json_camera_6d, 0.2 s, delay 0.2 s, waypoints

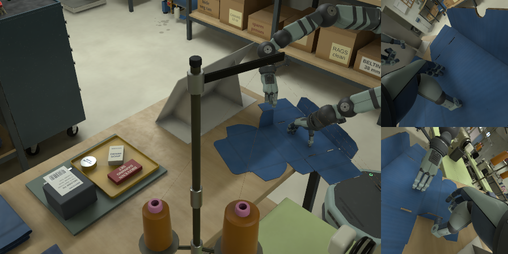R 315 -91 1553, 9 79 60, -1 61 -80, 28, tips 13 11 90, 13 68 91, 6 37 63, -8 34 56. L 423 40 1528, -3 78 62, 47 56 -68, 76, tips 11 5 103, 18 -88 104, 4 -79 106, -10 -88 102. Base. Camera 1808, -1 -79 -61
{"right": {"position": [0.315, -0.091, 1.553], "rotation": [0.996, -0.067, -0.058, -0.005, 0.606, -0.796], "gripper": 0.028, "thumb": [0.013, 0.011, 0.090], "index": [0.013, 0.068, 0.091], "middle": [0.006, 0.037, 0.063], "ring": [-0.008, 0.034, 0.056]}, "left": {"position": [0.423, 0.040, 1.528], "rotation": [0.882, -0.276, 0.382, 0.471, 0.559, -0.683], "gripper": 0.076, "thumb": [0.011, 0.005, 0.103], "index": [0.018, -0.088, 0.104], "middle": [0.004, -0.079, 0.106], "ring": [-0.010, -0.088, 0.102]}, "base": [0.000, 0.000, 0.000]}

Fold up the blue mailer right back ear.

{"right": {"position": [0.313, -0.090, 1.554], "rotation": [0.996, -0.070, -0.059, -0.005, 0.606, -0.795], "gripper": 0.029, "thumb": [0.013, 0.011, 0.090], "index": [0.013, 0.067, 0.091], "middle": [0.006, 0.036, 0.062], "ring": [-0.008, 0.033, 0.056]}, "left": {"position": [0.427, 0.059, 1.540], "rotation": [0.881, -0.295, 0.369, 0.473, 0.525, -0.707], "gripper": 0.080, "thumb": [0.013, 0.004, 0.103], "index": [0.018, -0.088, 0.104], "middle": [0.001, -0.099, 0.105], "ring": [-0.011, -0.088, 0.102]}, "base": [0.000, 0.000, 0.000]}
